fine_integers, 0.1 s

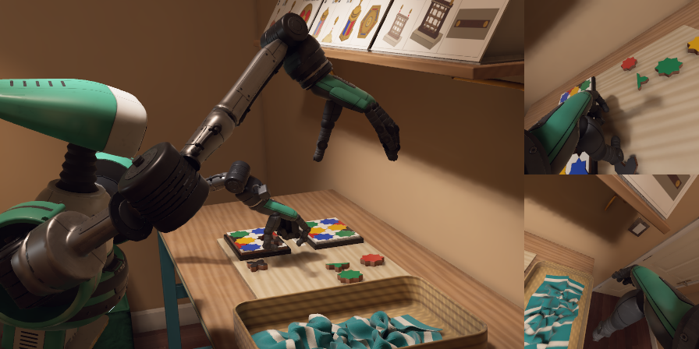R 585 -76 387, 0 0 -100, 100 0 0, 96, tips 15 -12 123, 21 106 124, 4 106 125, -13 107 122, -28 104 102. L 438 438 49, 4 -6 -100, -87 -49 -1, 32, tips 15 -14 108, 16 -79 109, 7 -43 74, -10 -40 66, -22 -40 59. Base. Camera 534 -1268 636, -8 97 -23, 100 7 -6
58520,-7604,38742,-22202,-22214,34,9600,1496,-1204,12306,2110,10564,12424,396,10632,12532,-1254,10668,12163,-2814,10436,10223,43818,43767,4936,26895,-15647,941,3213,1522,-1416,10802,1561,-7908,10924,650,-4350,7388,-988,-4043,6615,-2156,-3950,5940,0,0,0

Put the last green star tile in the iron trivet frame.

58501,-7623,38758,-22196,-22213,31,9600,1492,-1200,12307,2112,10562,12425,393,10631,12533,-1256,10666,12164,-2815,10434,10224,47705,40648,5093,26429,-16476,745,3186,1521,-1408,10807,1540,-7891,10843,651,-4363,7337,-990,-4042,6561,-2173,-3964,5891,-2,-1,1
